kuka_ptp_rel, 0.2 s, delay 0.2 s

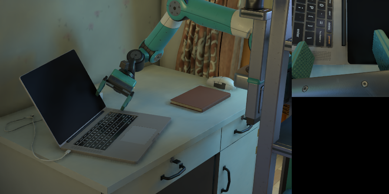R joints 3 74 77 -63 23 77, 725 93 57, -9 83 -56, 80 39 46, 94. Torso joints 670. Camera -383 1295 690, 58 -73 -36, -78 -62 1

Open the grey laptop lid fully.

PTP_REL {A1 0.02, A2 -1.00, A3 1.37, A4 0.30, A5 -0.13, A6 -0.07}
GRIP(94.0)
